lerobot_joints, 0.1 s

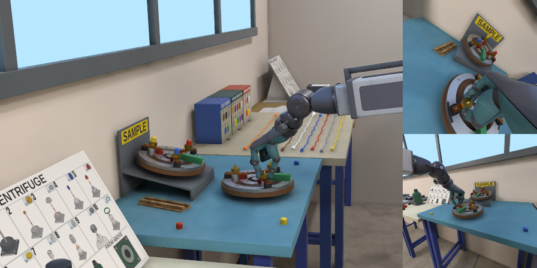R joints 13 81 15 -5 -45 9, 633 -131 923, -1 1 -100, 94 -34 -1, 15, tips 13 31 122, 24 62 123, 6 61 123, -8 28 65, -17 31 57. Torso joints 700. Base. Camera 368 1379 1369, 28 -94 -21, -96 -27 -4
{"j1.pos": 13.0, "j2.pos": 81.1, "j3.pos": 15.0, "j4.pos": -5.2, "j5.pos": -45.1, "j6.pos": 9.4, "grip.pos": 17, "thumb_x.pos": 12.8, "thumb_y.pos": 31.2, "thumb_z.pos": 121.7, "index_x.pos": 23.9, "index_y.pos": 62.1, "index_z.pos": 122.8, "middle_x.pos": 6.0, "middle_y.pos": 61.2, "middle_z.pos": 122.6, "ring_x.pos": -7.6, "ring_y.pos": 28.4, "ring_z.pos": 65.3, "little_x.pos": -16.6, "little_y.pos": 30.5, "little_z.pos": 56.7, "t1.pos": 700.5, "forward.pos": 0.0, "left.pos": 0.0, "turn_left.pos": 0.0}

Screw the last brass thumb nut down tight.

{"j1.pos": 7.2, "j2.pos": 81.2, "j3.pos": 26.5, "j4.pos": -27.0, "j5.pos": -54.1, "j6.pos": 48.8, "grip.pos": 1, "thumb_x.pos": 19.0, "thumb_y.pos": 49.1, "thumb_z.pos": 114.8, "index_x.pos": 22.8, "index_y.pos": 53.5, "index_z.pos": 120.8, "middle_x.pos": 5.6, "middle_y.pos": 54.0, "middle_z.pos": 119.4, "ring_x.pos": -7.7, "ring_y.pos": 28.4, "ring_z.pos": 63.0, "little_x.pos": -16.4, "little_y.pos": 31.3, "little_z.pos": 57.1, "t1.pos": 700.4, "forward.pos": 0.1, "left.pos": 0.1, "turn_left.pos": 0.0}
